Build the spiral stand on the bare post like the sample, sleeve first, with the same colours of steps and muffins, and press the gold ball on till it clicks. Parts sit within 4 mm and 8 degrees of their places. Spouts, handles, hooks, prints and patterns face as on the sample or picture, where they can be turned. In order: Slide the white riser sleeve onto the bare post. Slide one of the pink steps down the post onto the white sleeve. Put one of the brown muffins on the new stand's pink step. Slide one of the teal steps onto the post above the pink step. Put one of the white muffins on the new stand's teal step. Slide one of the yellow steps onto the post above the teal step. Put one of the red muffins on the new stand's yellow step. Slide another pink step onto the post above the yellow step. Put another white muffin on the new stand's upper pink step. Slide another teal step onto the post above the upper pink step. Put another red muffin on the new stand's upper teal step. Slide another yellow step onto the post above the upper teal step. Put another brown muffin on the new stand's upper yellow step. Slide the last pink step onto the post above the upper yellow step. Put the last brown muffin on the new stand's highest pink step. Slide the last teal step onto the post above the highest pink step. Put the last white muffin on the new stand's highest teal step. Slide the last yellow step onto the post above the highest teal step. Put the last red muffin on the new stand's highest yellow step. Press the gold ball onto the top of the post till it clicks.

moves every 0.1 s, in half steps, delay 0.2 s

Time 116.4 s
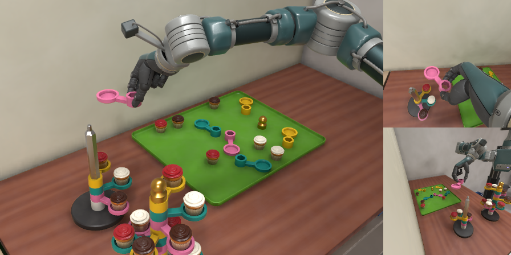C534 R474617454460591493482500598026t514527624i523567625m506567625r490543556l478542551e576575461

B528538481
R497500493 B534546477
B538551474
B539553472
B539552473
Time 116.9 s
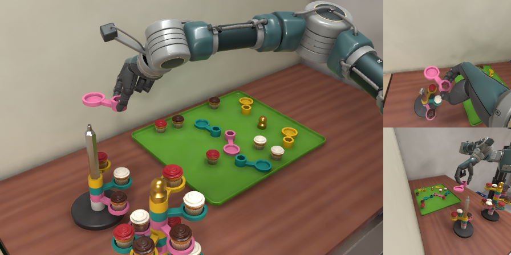C534 R465617448460591496488500599026t514527624i523567625m506567625r490543556l478542551e568574451

B536549474
B531543478
B525534482
B517524488
B509512493
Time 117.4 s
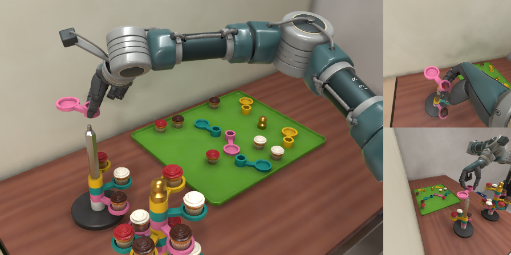C534 R451617441460592499497500600026t514527624i523567625m506567625r490543556l478542551e555575435

hold
hold
hold
hold
hold
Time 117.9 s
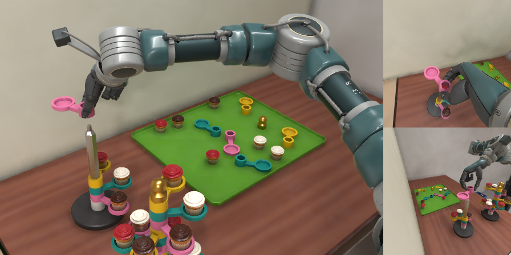C534 R450617441459591500499500600026t514527624i523567625m506567625r490543556l478542551e552575431

hold
hold
hold
Rt503518495m500491497
hold
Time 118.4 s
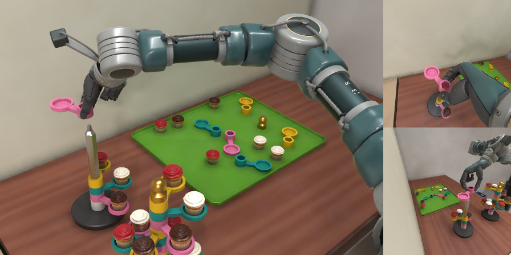C534 R449617441460591500499500600026t514527624i523567625m506567625r490543556l478542551e551575431

R501502497
R504512500
R505524501501502502500
R507534503
R505540501503502501500
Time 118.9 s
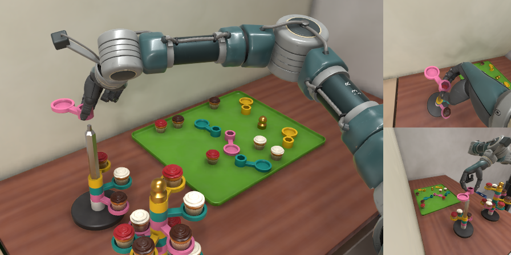C534 R450619441459591500499500600026t515526624i523567625m506567625r490543556l478542551e552575431

R504542500
R503542498
R503542498
R502542499e496512500
R501550497
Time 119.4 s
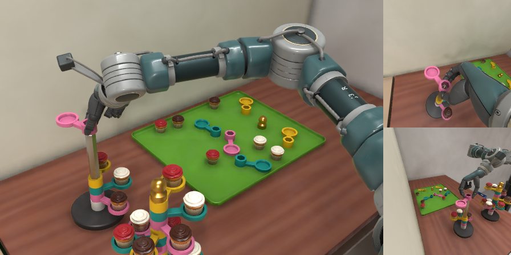C534 R450629442459591501500498600026t515526624i523567625m506567625r490543556l478542551e552579432

R501560497
R502580496
R502594496e486538499
R501588497e484530496
R501570497
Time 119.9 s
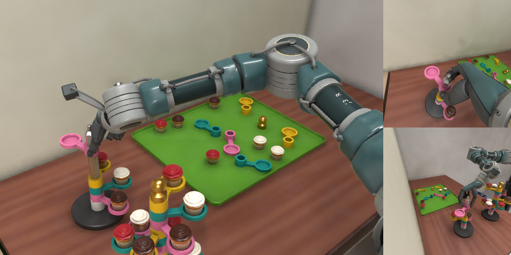C534 R450646442459591501500499600026t515526624i523567625m506567625r490543556l478542551e551585432

R502548496
R502532496
R502518496
R501506497
hold
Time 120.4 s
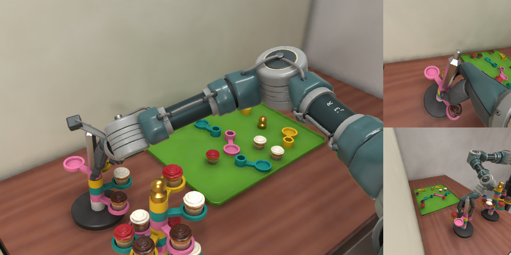C534 R450660442459591501500499600026t515526624i523567625m506567625r490543556l478542551e548591432

hold
Rt501513497i499492498m500494498
R501500497t500504499i500498499m500498499
Rt500499500i500501500m500501500
Rt500499500i500501500m500501500
Rt500498500i500502500m500502500
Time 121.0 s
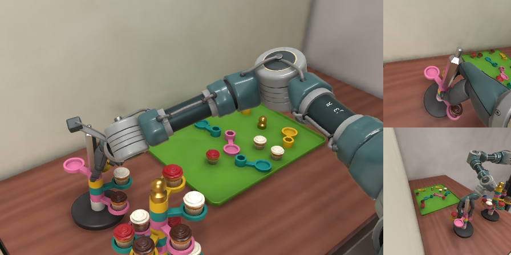C534 R450661442459591501500499600027t515526624i523568625m507568625r490543556l478542551e548592432

Rt500498500i500502500m500502500
Rt500494500i500506500m500506500r500499502l500499501
R502496496t500492500i500509500m500509500r500498504l500499504
R503484498t500493500i500507500r500497505l500499503
R507470500500502500500r500499506l501499505
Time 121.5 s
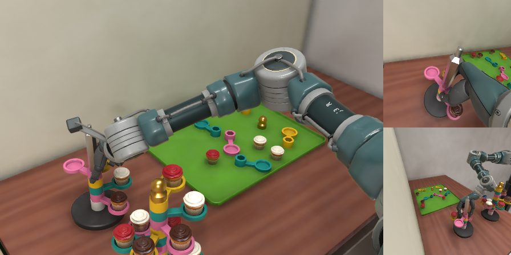C534 R450661442459591501500499600037t515521624i523573626m507573625r490542557l478541551e548592432

R534468506500506496500
R564474513499510491500r500500504l500500503
R588484527499516487500l500500502e553488519
R600494538499522482500r500500502e551486516
R599504545497528479500
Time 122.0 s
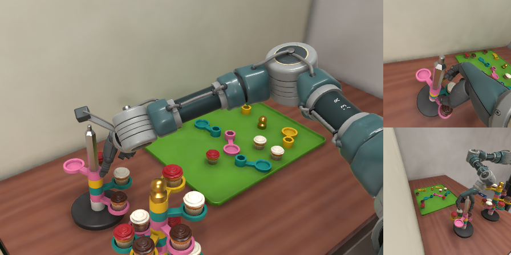C534 R459656444463593503505499600048t515516624i523578626m507579625r490540564l478540557e553590434

R597512549495530475500r500500501l501500501
R595512553495530475500
R594514556494530474500
R595516557492530475500l500499501
R594518556490530476500e531504505
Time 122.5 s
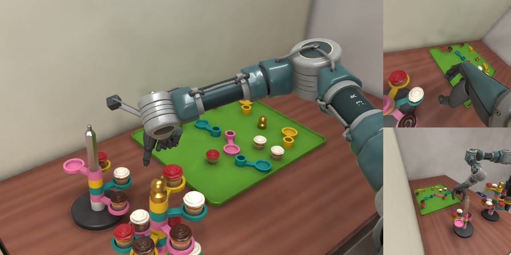C534 R484658457482598506529499596048t515515624i523578626m507579625r490540566l479540559e565588437

R596516555489528478500e528500504
R596514555490528480500
R598514555489526481500
R597516554489526481500
R599514553488524484500
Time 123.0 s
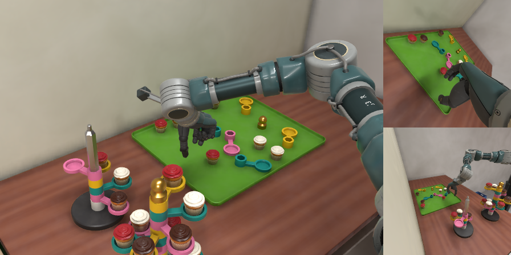C534 R509662472502600499552499585048t515515624i523578626m507579625r490540566l479539560e573589438

R600512550488524484500
R601512549489522486500
R603514548490520487500
R603514548488520488500e522506498
R602514546489518490500e516504500
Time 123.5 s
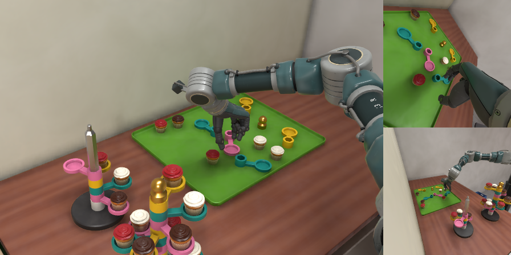C534 R535666485515598486569500573048t515515624i523578626m507579625r490540566l479539560e582592439

R601518544489516490500
R600522543492514491500
R590524537494512494500
R575524528495508496500
R551524516
